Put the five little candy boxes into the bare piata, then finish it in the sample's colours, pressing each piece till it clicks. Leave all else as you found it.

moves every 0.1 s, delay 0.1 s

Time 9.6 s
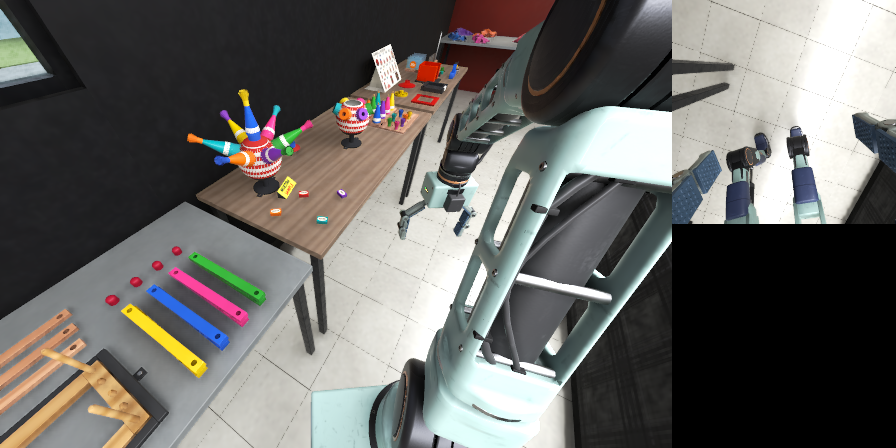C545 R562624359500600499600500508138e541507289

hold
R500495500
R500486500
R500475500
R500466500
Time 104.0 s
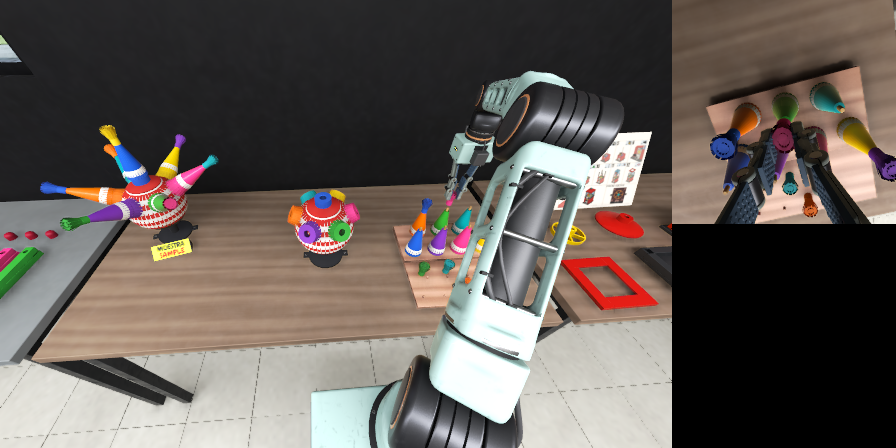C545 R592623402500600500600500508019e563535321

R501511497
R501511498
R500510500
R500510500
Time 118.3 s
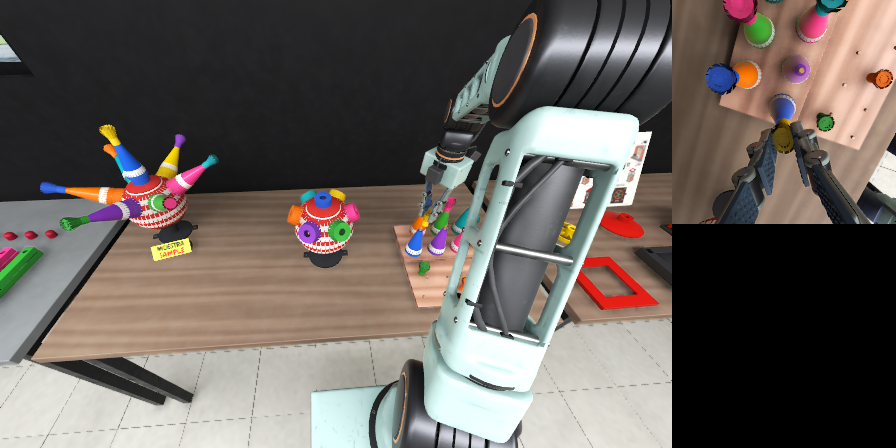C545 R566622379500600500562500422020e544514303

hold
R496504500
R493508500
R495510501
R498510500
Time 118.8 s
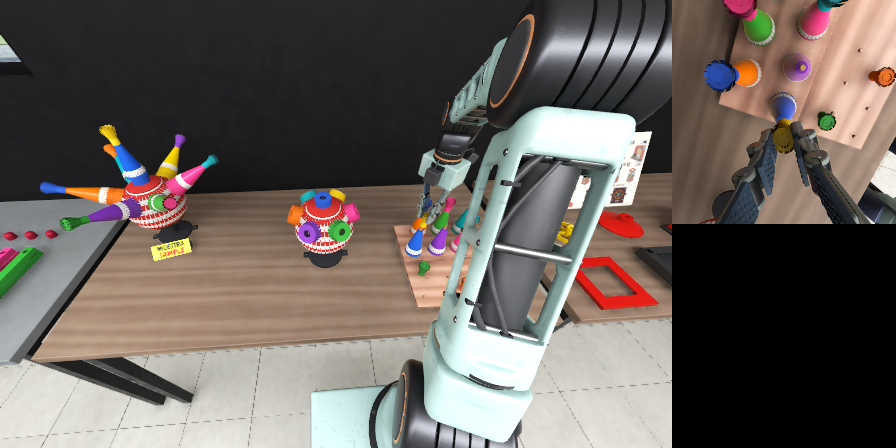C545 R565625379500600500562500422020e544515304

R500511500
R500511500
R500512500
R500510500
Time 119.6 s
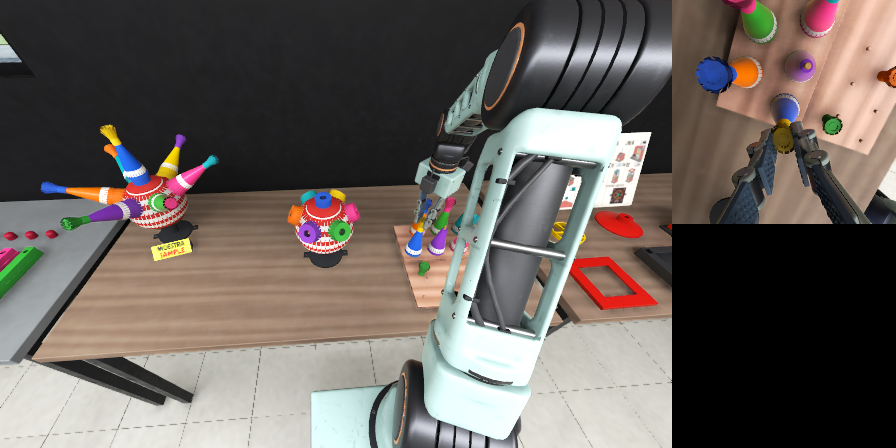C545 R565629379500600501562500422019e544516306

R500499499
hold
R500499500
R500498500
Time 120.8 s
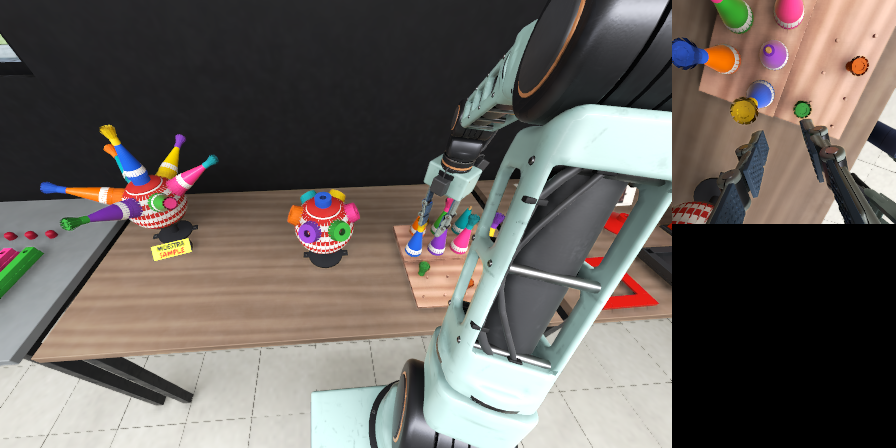C545 R565623362500600501565501424041e542508291

R504547489
R504543494500498500500
R503533496500498500500
R501523498
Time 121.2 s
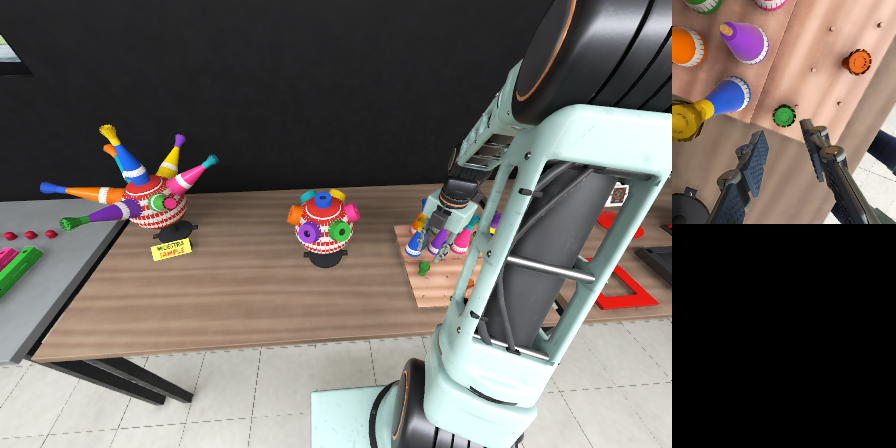C545 R567642357499600500568500426041e546512299

R500511500
Re504501501
hold
hold
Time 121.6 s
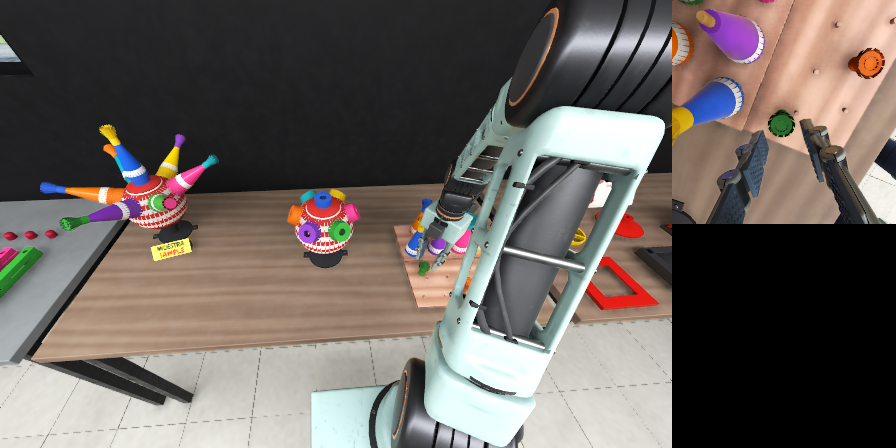C545 R567647357500600500568500427041e547513300

R500506501
R500513502
R500517502
R500517501
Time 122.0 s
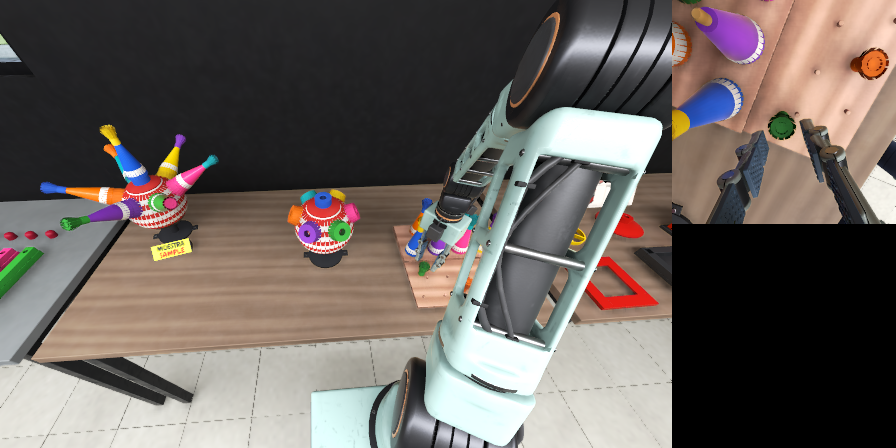C545 R567651358500600500568500427041e548515304

R500514500
R500511500500500500476
R500507500
hold
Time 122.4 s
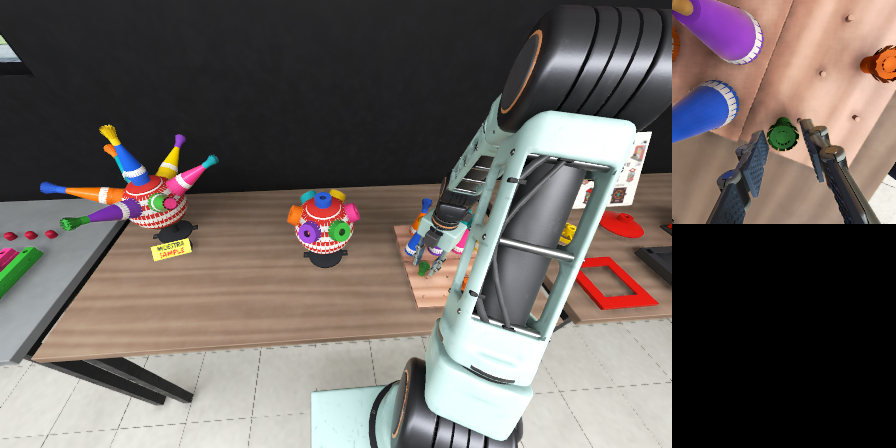C545 R567656358499600500568500427034e549518307

R500501500
hold
hold
R500500500
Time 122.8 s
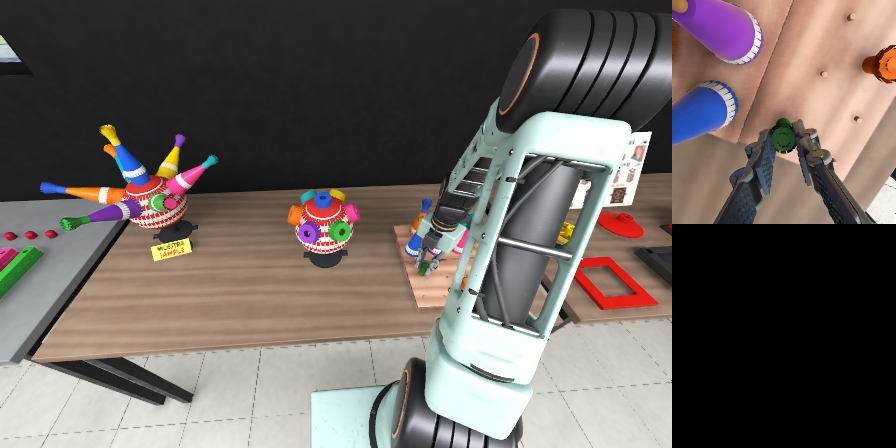C545 R567657358500600500568500427021e549518307

hold
hold
R500489500500500500496
R501477501
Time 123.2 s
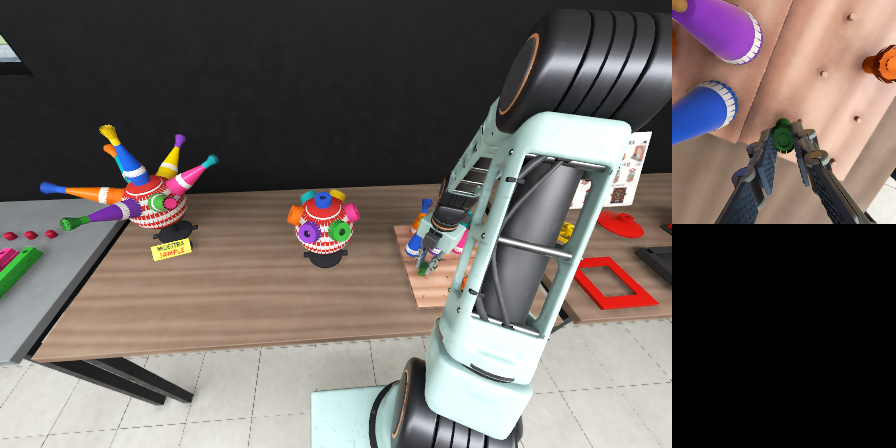C545 R567655358500600500568500427020e549517306

R506465505
R512457510
R516453514
R518453517
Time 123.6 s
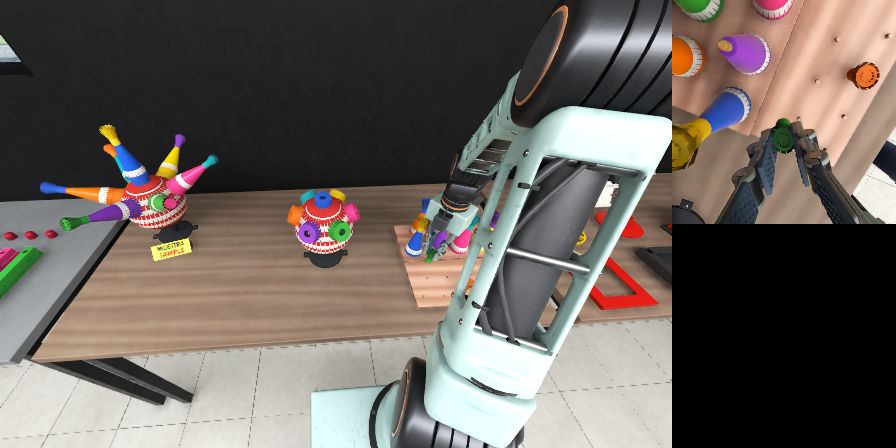C545 R572634363500600500568500427019e547512298

R519458521
R520462527
R522472532
R523483533
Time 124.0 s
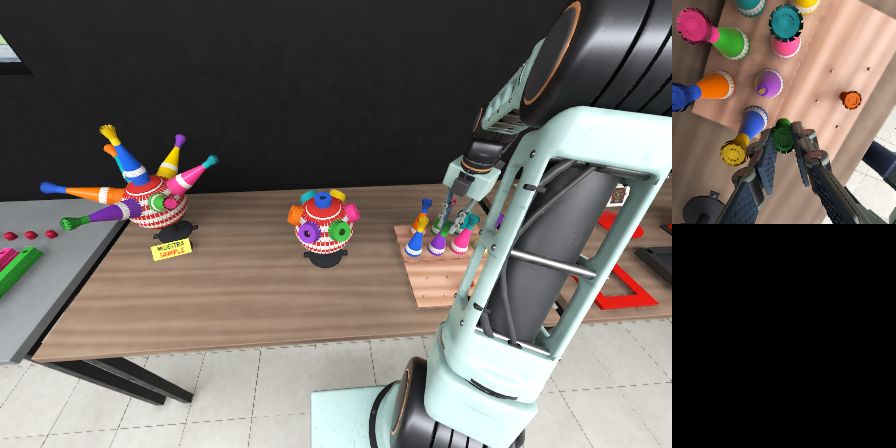C545 R580620373500600500568500427019e549514300

R518500525
R510511514
R504510505
R501503501
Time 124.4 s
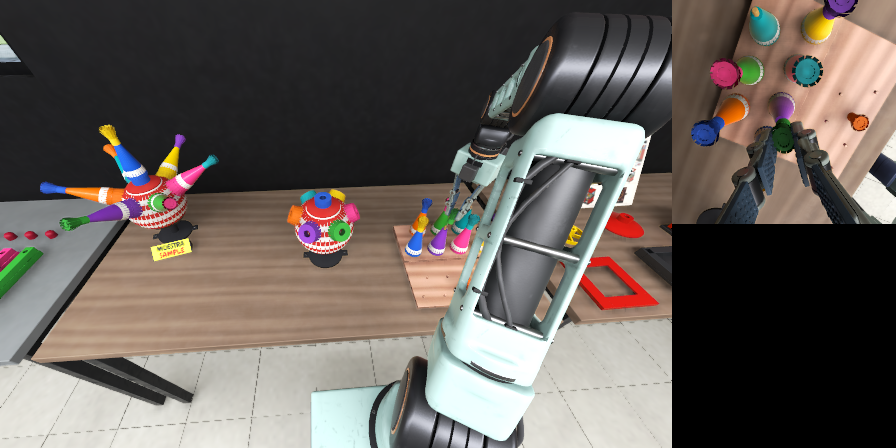C545 R586622380499600500568500427019e552518307

hold
hold
hold
hold
R496505500
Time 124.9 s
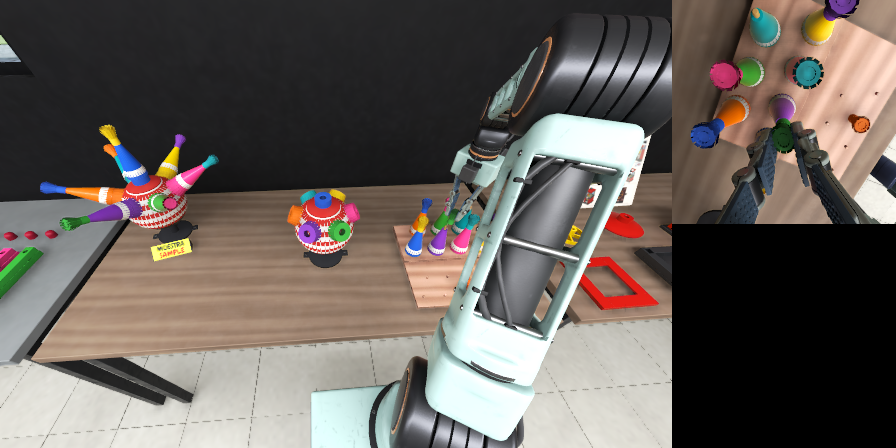C545 R586622380500600500568500426019e552518307

R493509499
R495511499
R498510500
R500511500
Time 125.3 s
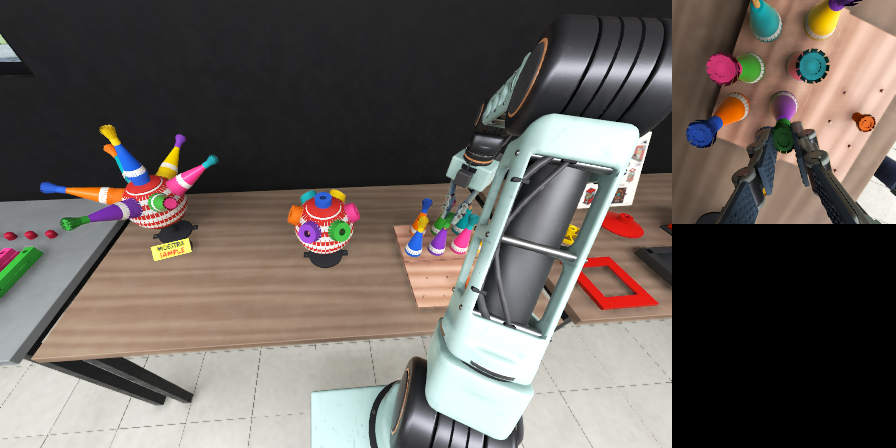C545 R584627380500600500568500427020e552519308

R500511500
R500511500
R500509500
R500510500
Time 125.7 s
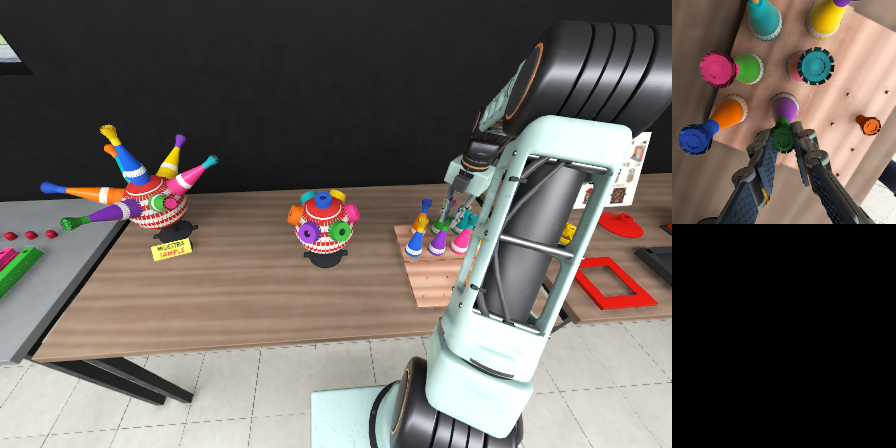C545 R584629380500600501568501426020e553520309

hold
hold
R500504498
R500500498499500500521
hold
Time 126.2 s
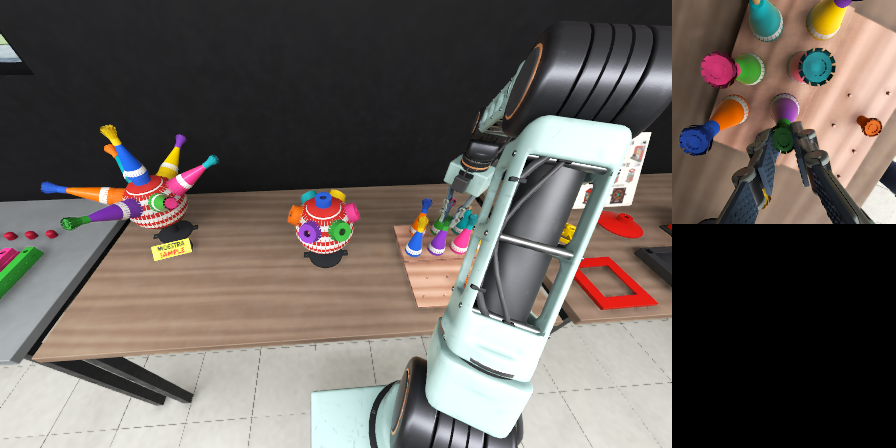C545 R584629380500600501568501427019e552519308

R500499500
hold
R500498500
R500490500
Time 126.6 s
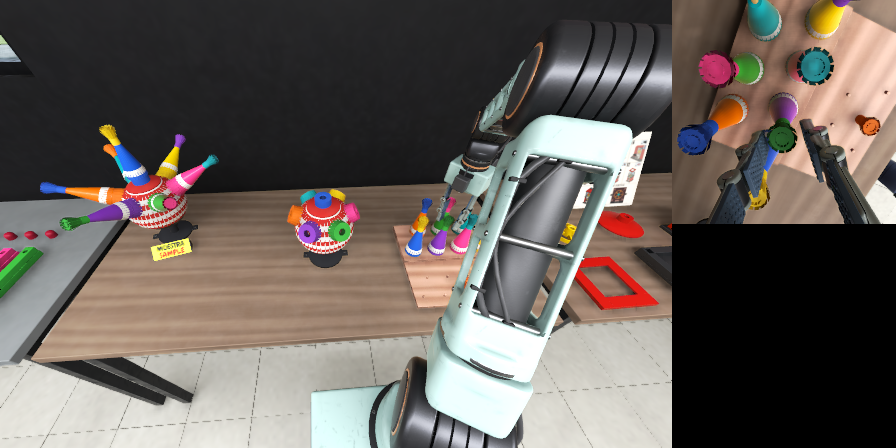C545 R584629380500600500568500427041e552519308

R500481498
R503476489
R507476477500499500500
R511489466
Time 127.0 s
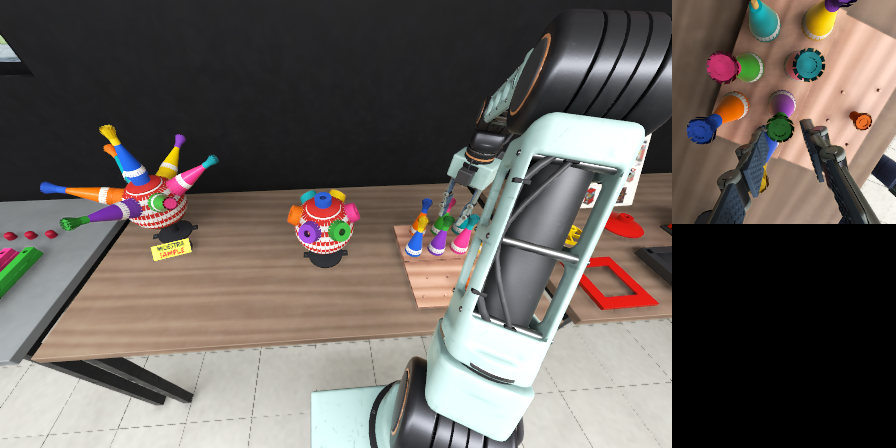C545 R585620376500600500568500427041e551515302

R512506459
R512520460
R512529463
R512533466499499500500
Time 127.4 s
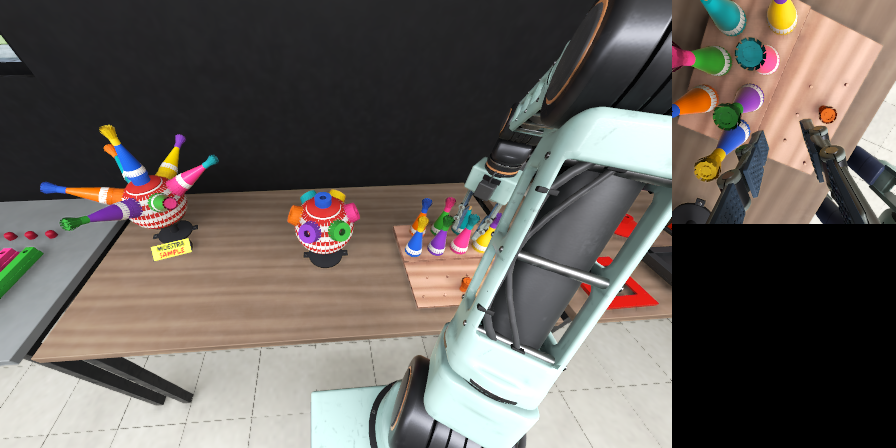C545 R590626357500600501569500427041e551511294

R511533468
R510534471
R508533477
R505527486e512505504
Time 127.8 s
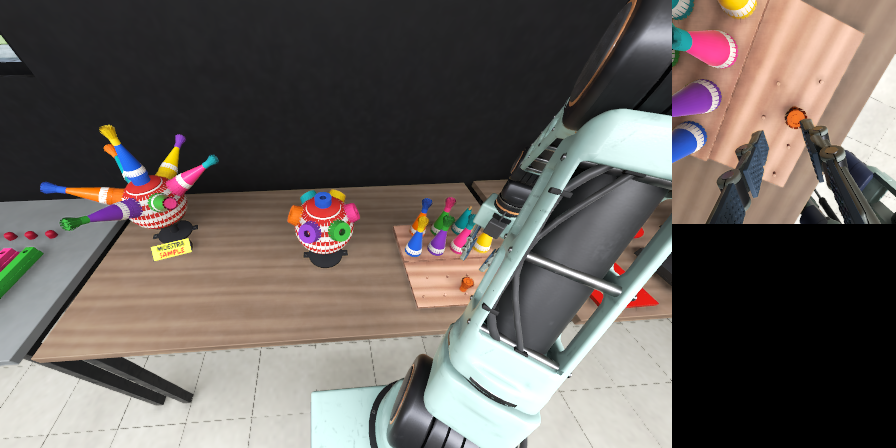C545 R594639346500600500569500428041e555512294

R502519494
R501510498
R499503500
hold
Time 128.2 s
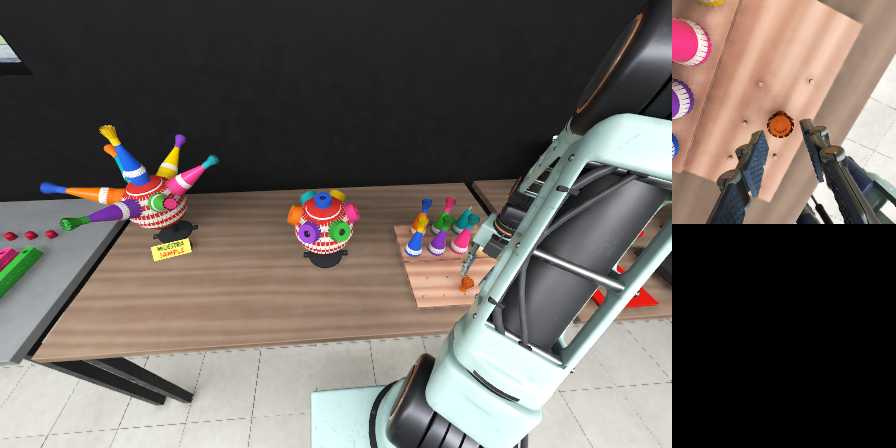C545 R595647343500600500569500428041e558514295

R500500500
R500501500
R500506501
R499512502
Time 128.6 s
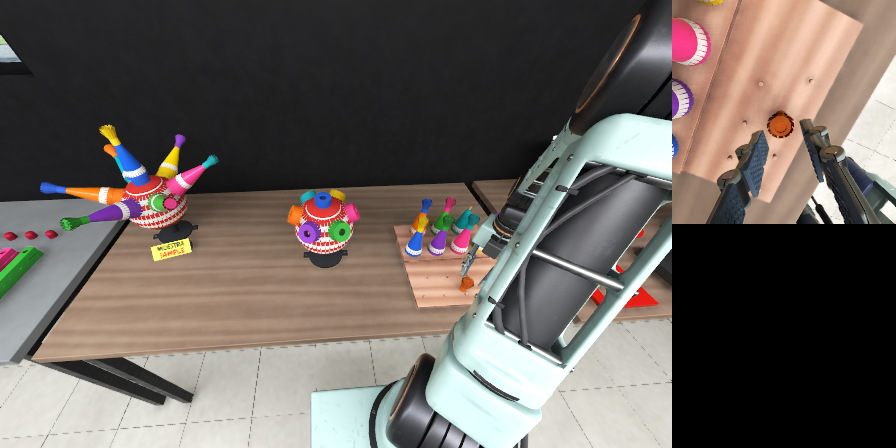C545 R595648343500600500569500428041e558514296

R499517503
R499518501
R499515500
R500511500501499500476
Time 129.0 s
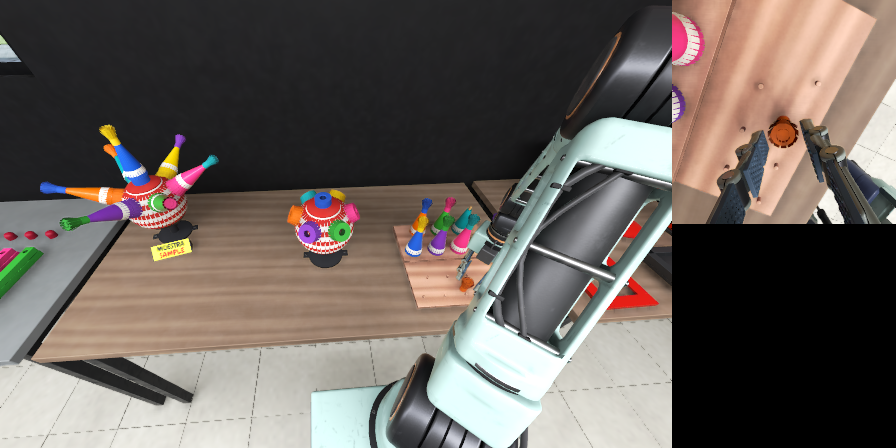C545 R594655344500600499569500428041e561517300

R500506500
R500503500500500500500
hold
hold
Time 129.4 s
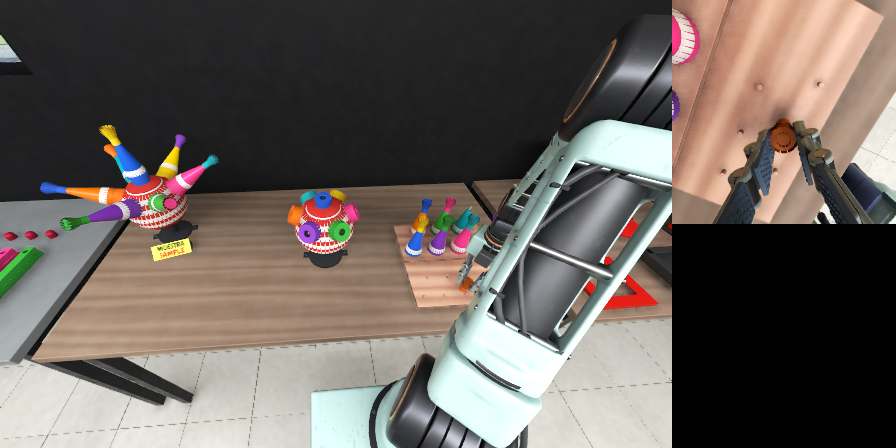C545 R595656344500600500570500428022e561518301

hold
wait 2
R500501500500500500496
R500495500
R500485500
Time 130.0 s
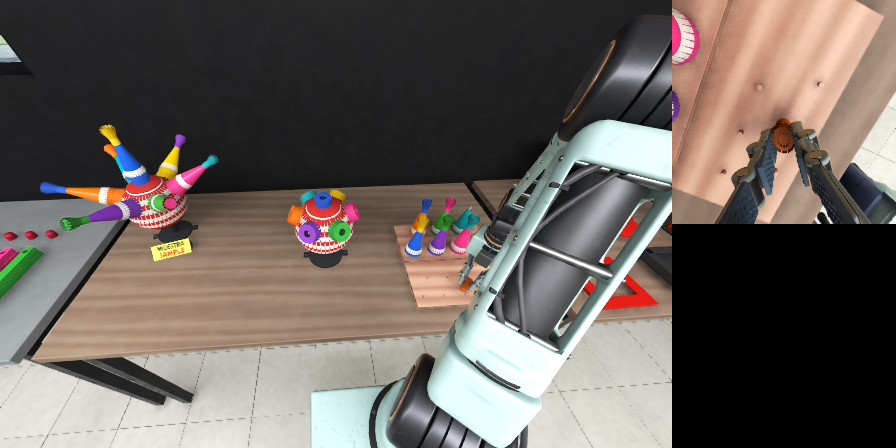C545 R594656344500600500570500428020e561518300

R503474506
R509466515
R515462524
R517463529
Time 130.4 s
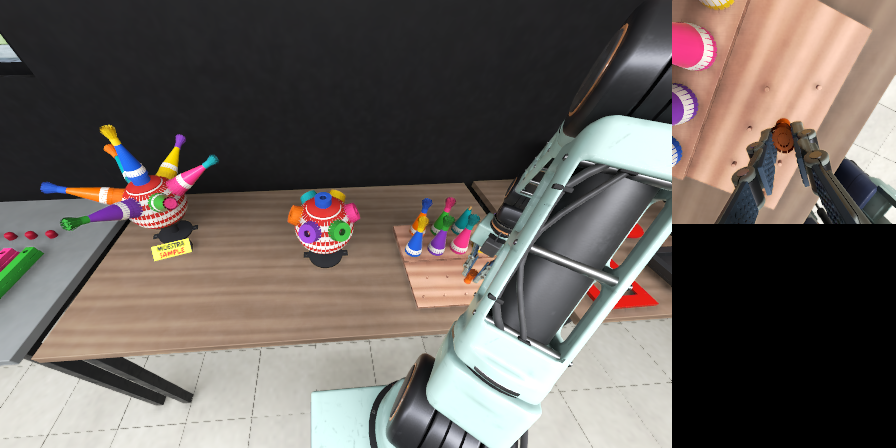C545 R598642350500600500570500428019e558515297

R519464532
R520464533
R520465532
R520465533
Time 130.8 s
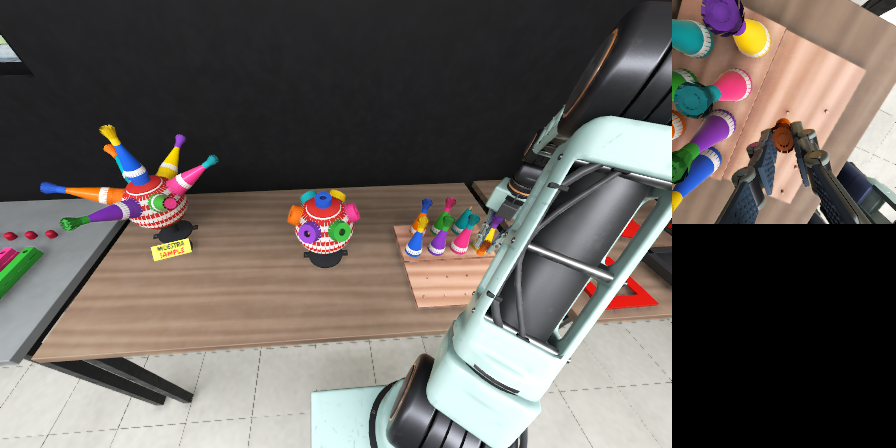C545 R605628362500600500570500428019e560518301

R518468536
R514474540
R509483545
R504493550
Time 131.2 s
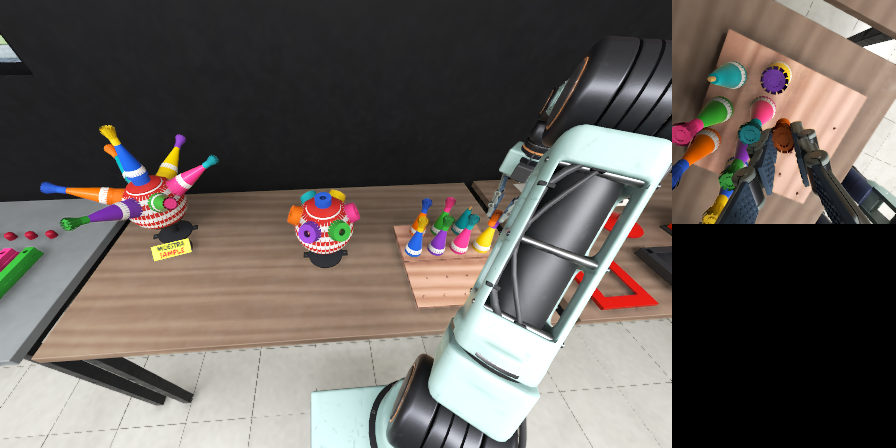C545 R613614379500600499570500428019e565526311

R501504549
R499513546
R499519536
R499521521
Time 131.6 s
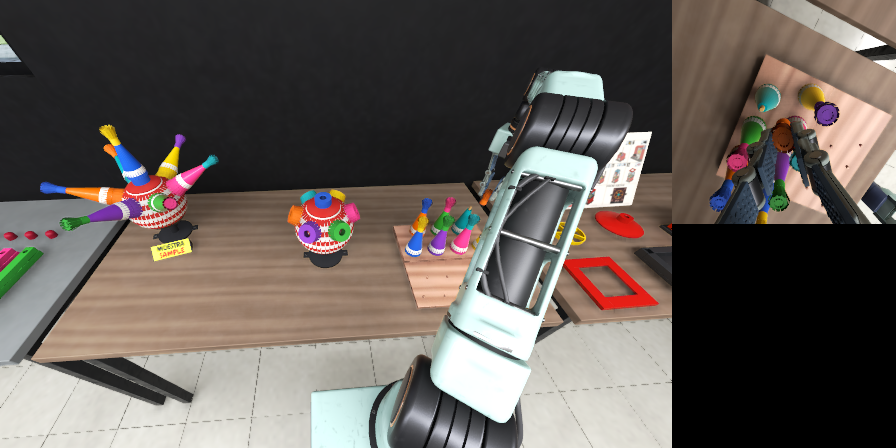C545 R613618400500600499570499428019e568544325

R500515508
hold
hold
R500500500
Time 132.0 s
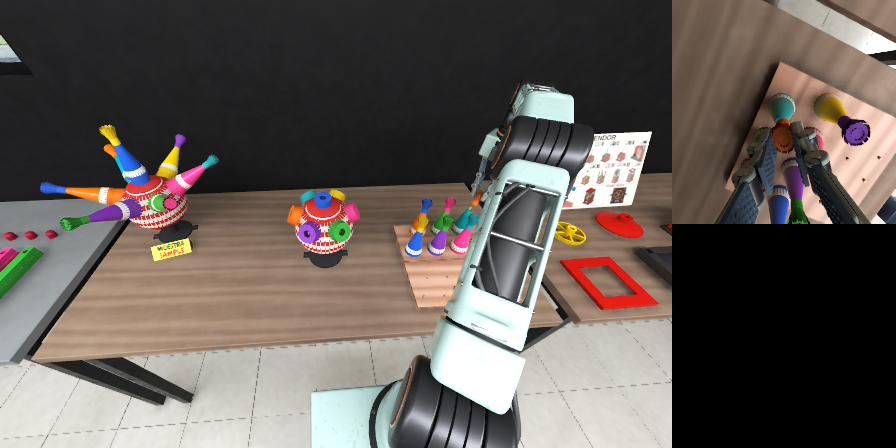C545 R613622402500600500570500428019e569546327

hold
hold
R497504500
R495509500
R496511501
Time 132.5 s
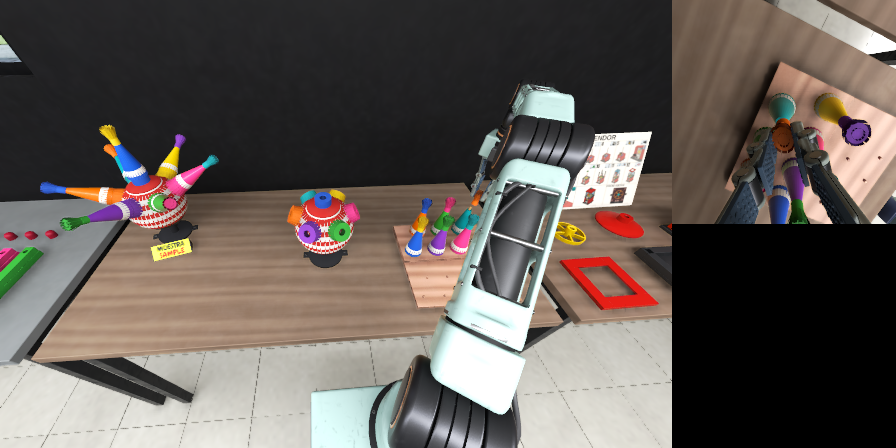C545 R612624402500600500570500428019e568546327

R498510500
R500510500
R500511500
R500511500
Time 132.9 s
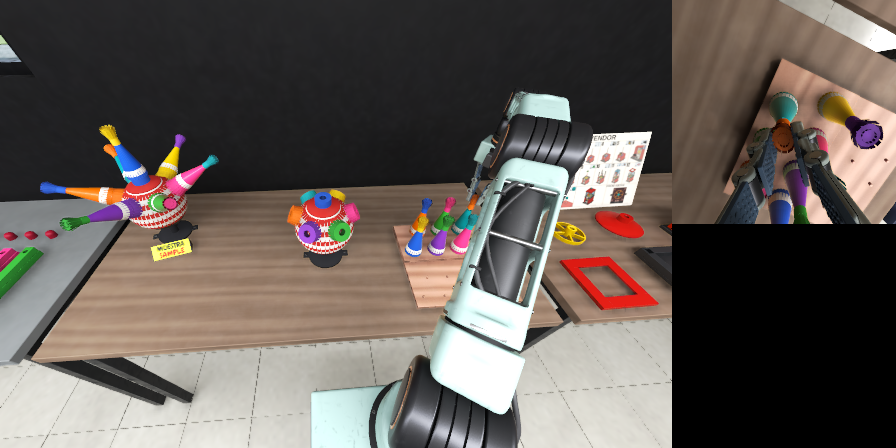C545 R612628402500600500570500428019e568546328

R500509500
R500509500
hold
hold
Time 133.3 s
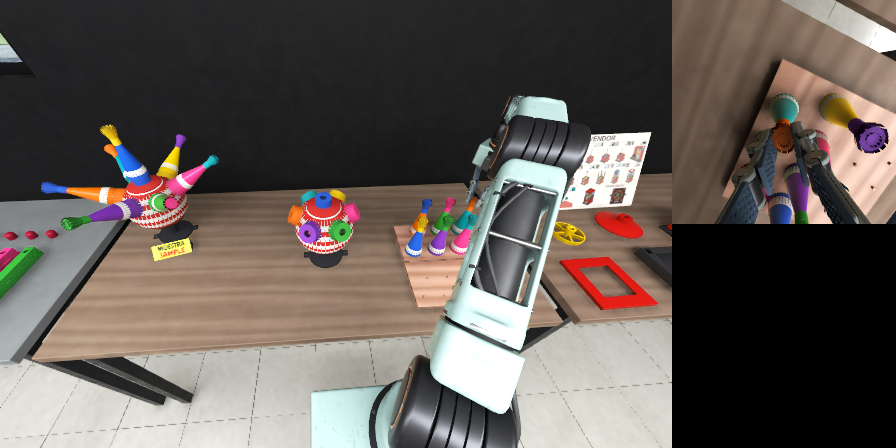C545 R612629403500600501570500428019e568546328

R500504499
R500500499499500501521
hold
R500499500500500500500
hold
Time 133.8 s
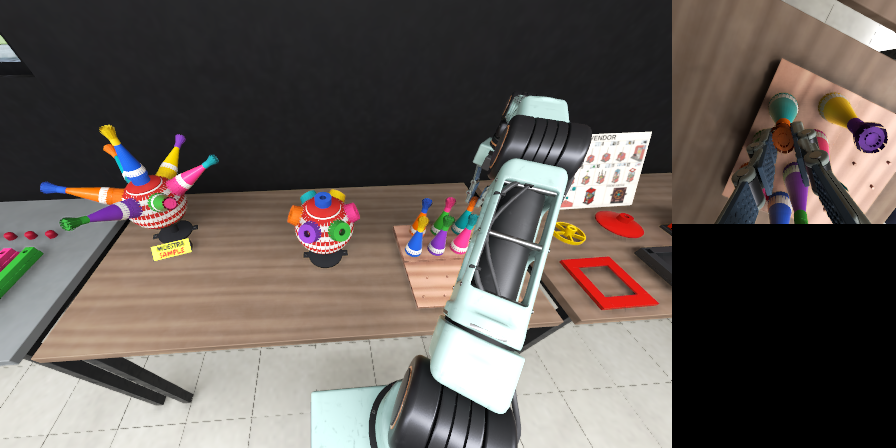C545 R612628402500600500570500428019e568546327

hold
hold
hold
hold
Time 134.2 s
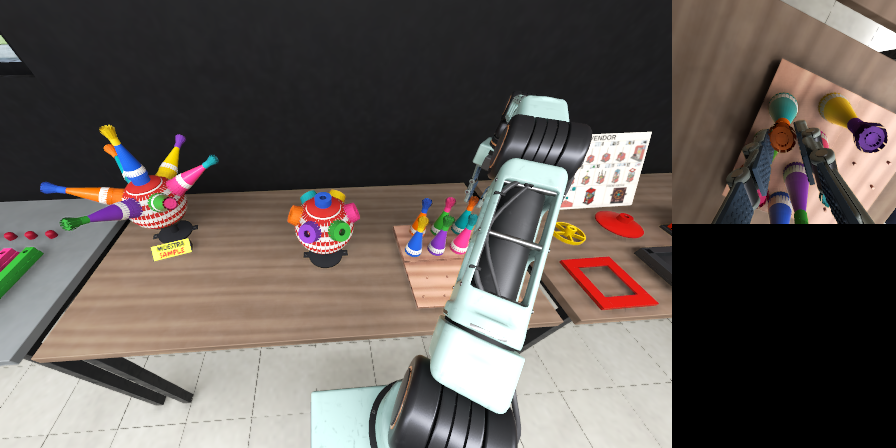C545 R612628402500600500570500428039e568546327

R500498500
R500489500
R497478500500502499518
R484472499501506495500
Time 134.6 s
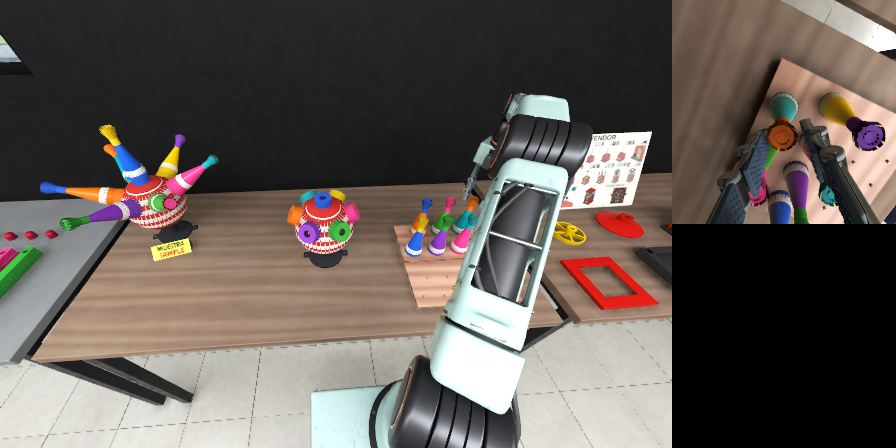C545 R611625402500600500569500428041e567544327

R468473499501509491500
R455479501501512489500
R450488505502513489500
R447493510503513488500
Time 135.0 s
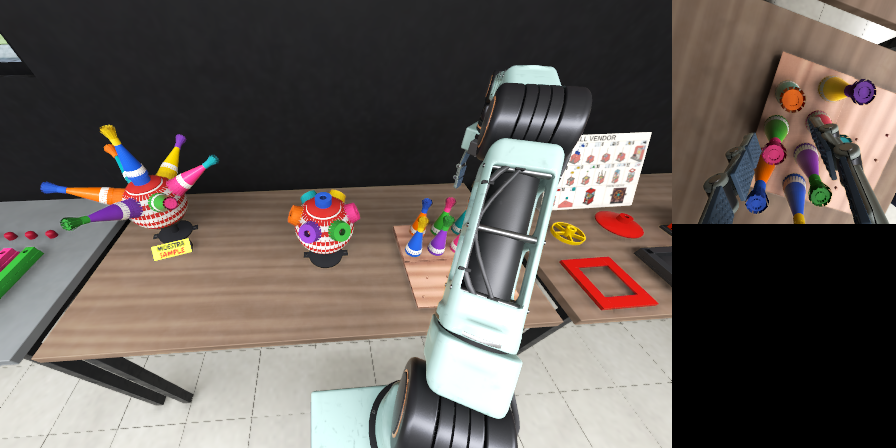C545 R594615403516599501555492417059e550531322

R447496514503513488500e459492501
R448500516504513489500e462500505
R448505514505513489500e460504506
R450512502505512489500
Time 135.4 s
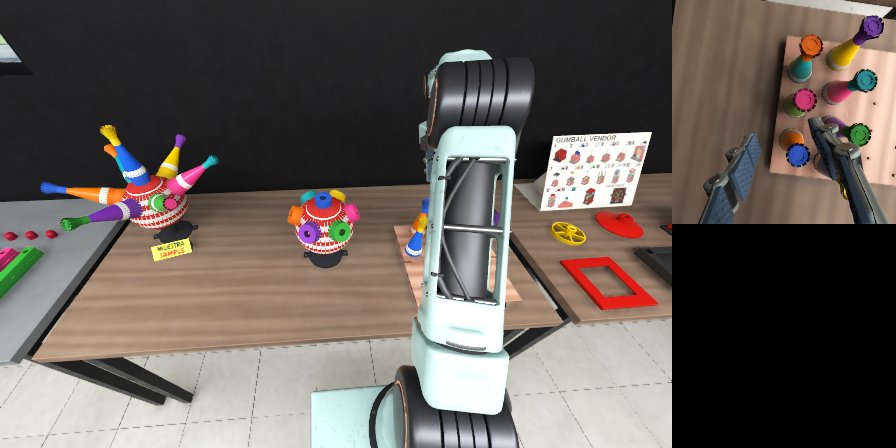C545 R574614409531595502538489408059e532529324

R456521490506512489500
R474531480506512490500
R490540476506511490500
R507545480506510491500
